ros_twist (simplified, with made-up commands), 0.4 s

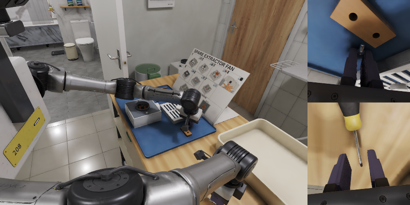R 688 -187 66, 1 0 -100, 73 69 0, 30. L 707 196 23, 17 21 -96, -77 63 0, 10. Base. Camera 456 -429 598, 8 82 -57, 100 -10 1

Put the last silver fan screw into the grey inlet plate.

right_twist: {linear: {x: 0.000, y: 0.000, z: 0.000}, angular: {x: 0.00, y: 0.00, z: 0.00}}
right_gripper: {position: 0.030}
left_twist: {linear: {x: 0.000, y: 0.000, z: 0.012}, angular: {x: 0.00, y: 0.00, z: 0.00}}
left_gripper: {position: 0.000}
cmd_vel: {linear: {x: 0.000, y: 0.000}, angular: {z: 0.000}}
